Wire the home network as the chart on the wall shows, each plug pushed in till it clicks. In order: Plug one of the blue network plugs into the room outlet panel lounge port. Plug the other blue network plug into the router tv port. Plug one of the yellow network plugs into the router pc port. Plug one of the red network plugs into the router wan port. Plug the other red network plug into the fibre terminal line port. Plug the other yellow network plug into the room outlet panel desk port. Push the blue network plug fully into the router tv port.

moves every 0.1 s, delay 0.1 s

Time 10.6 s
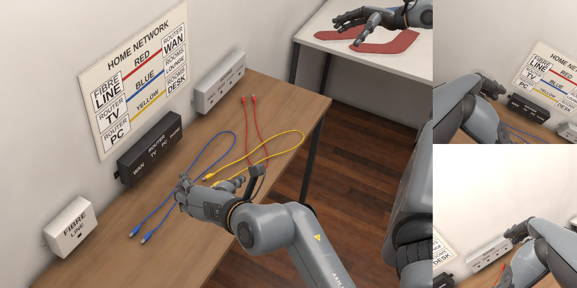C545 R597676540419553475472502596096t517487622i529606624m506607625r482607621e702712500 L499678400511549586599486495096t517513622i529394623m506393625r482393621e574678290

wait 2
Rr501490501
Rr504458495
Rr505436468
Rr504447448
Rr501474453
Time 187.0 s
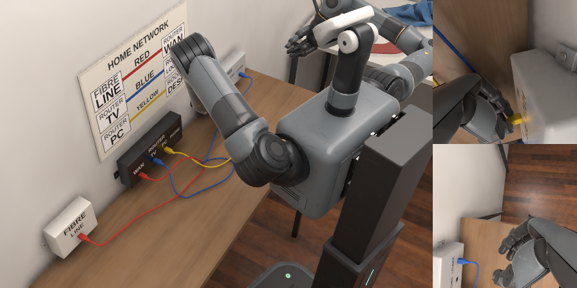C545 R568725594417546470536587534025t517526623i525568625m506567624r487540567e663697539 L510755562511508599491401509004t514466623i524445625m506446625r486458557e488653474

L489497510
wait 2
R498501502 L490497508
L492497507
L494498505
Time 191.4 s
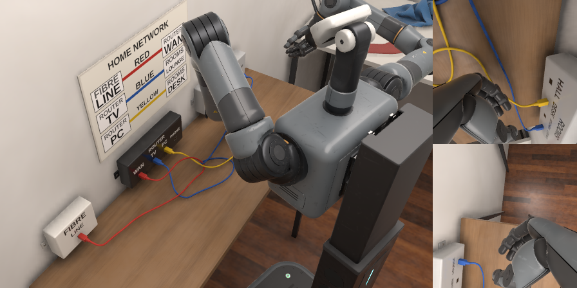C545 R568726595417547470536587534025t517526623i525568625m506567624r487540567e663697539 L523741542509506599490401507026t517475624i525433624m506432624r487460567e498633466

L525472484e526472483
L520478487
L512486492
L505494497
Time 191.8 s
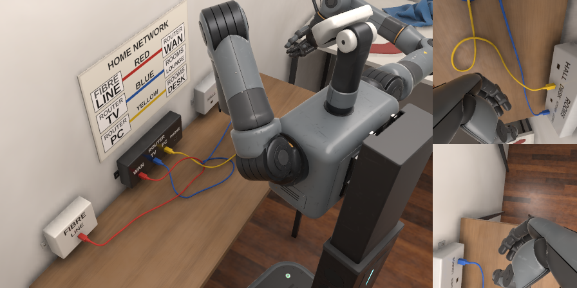C545 R568726594417546470536587534025t517526623i525568625m506567624r487540567e663697539 L532731537509506599490401507026t517475624i525433624m506432624r487460567e506624460

hold
hold
hold
L494497494496501502500
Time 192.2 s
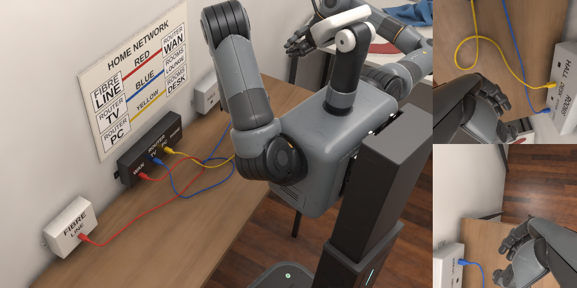C545 R568726595417547470536587534025t517526623i525568625m506567624r487540567e663697539 L532731537509506599490401507026t517475624i525433624m506432624r487460567e507624460

L486494488491501504500
L479492483488501506500
L476491480486501507500
L474490479484501507500
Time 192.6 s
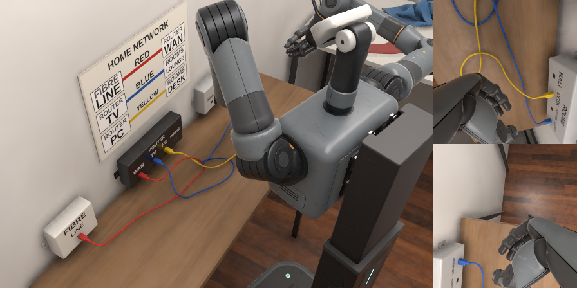C545 R568726594417546470536587534025t517526623i525568625m506567624r487540567e663697539 L524729530510523597498403524026t517475624i525433624m506432624r487460567e504618448

L475491479484501508500
L474493479484501509500e494493473
L473495479483501509500e486499478
L469497480484500510500e483503482
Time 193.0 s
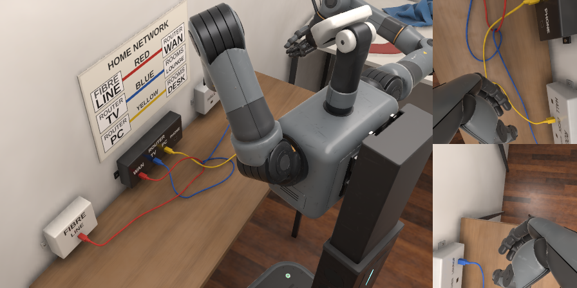C545 R568726594417546470536587534025t517526623i525568625m506567624r487540567e663697539 L513726520507547588510412546026t517475624i525433624m506432624r487460567e500615436

L471501479484500509500e483505488
L472502479484500510500e484506492
L473502479484500510500e485507495
L474502480484500510500e485508497
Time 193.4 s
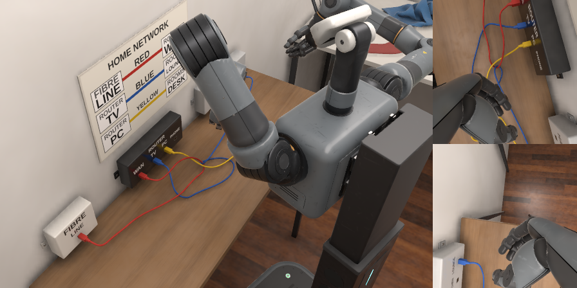C545 R568726594417547470536587534025t517526623i525568625m506567624r487540567e663697539 L500727510500566575522427565026t517475624i525433624m506432624r487460567e492618431

L474503480484500510500e486509499
L472503480484500511500e487509501
L473503479485501511500e486510503
L473504479485501511500e486510504
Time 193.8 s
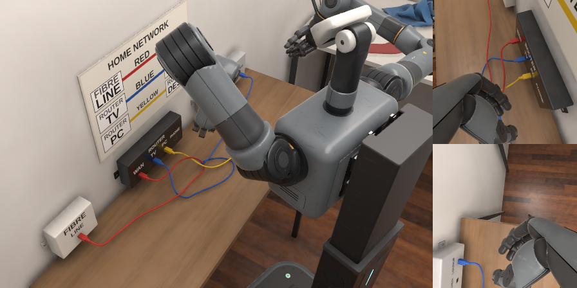C545 R568726595417547470536587534025t517526623i525568625m506567624r487540567e663697539 L489729500490581558532448579026t517475624i525433624m506432624r487460567e486622430

L474506479485500511500e487511507
L474508479485500512500e487513510
L474511480485500512500e486515512
L473514480486500512500e485517514
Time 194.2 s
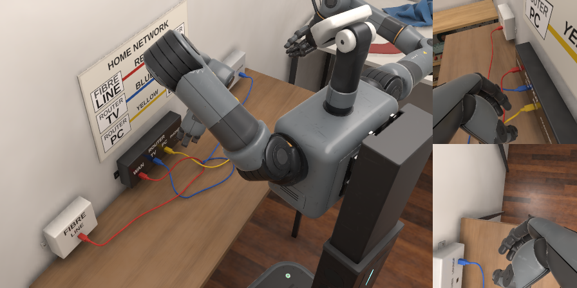C545 R568726594417547470536587534025t517526623i525568625m506567624r487540567e663697539 L477732490476589539539473588026t517475624i525433624m506432624r487460567e480627433

L474515480486501511500e484519514
L476515481487501511500e484520513
L480513484489500510500e485521511
L486509488492500507500e489516507
